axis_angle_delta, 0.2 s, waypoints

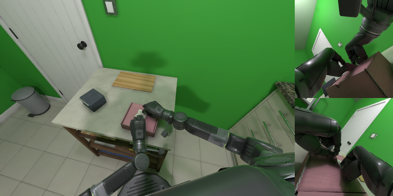R 459 -102 66, 51 45 -73, 54 49 68, 0, tips 21 44 80, 17 49 125, 6 44 74, -10 40 66, -22 38 60. L 414 -70 86, 90 -10 -42, -41 11 -91, 0, tips 15 -41 123, 17 -51 125, 6 -45 63, -10 -43 56, -22 -42 51. Base. Head -15 49. Camera 65 -21 648, 64 -17 -75, -25 -97 0

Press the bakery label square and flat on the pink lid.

right position: -0.1 0.0 -0.5; rotation: -0.24 0.60 -0.77 0.9; thumb: 0.0 0.0 0.0; index: 0.1 -0.6 -0.2; middle: 0.0 -0.1 0.1; ring: 0.0 0.0 0.0; little: 0.0 0.0 0.0
left position: 0.1 0.0 0.0; rotation: 0.82 -0.11 -0.57 0.8; gripper: 0.1; thumb: 0.0 0.1 0.0; index: 0.0 -0.1 0.0; middle: 0.0 0.0 0.0; ring: 0.0 0.0 0.0; little: 0.1 0.1 0.0
base: 0.1 0.0 0.0
